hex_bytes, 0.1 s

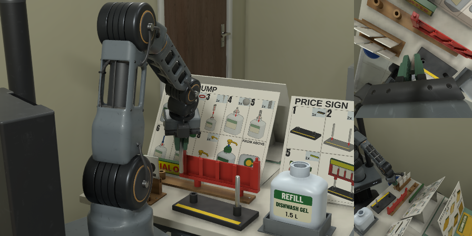R 0 489 1390, -5 93 36, 99 0 12, 11. Camera 663, -1 29 96, 100 2 0

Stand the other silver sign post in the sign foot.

73A8698297E9807841FFF
